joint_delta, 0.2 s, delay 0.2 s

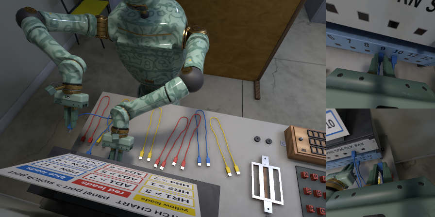R joints 141 35 -120 109 90 -70 -78, 632 -163 187, 70 0 -72, -1 -100 -2, 14. L joints 114 7 -116 79 69 -68 -69, 712 17 63, 77 -1 -64, -1 -100 -1, 14. Torso joints 214. Base. Camera 905 270 805, -55 -14 -82, -22 97 -2

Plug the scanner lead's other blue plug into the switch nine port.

R497499500496500502497486 L493492502472502513479486 B500500500
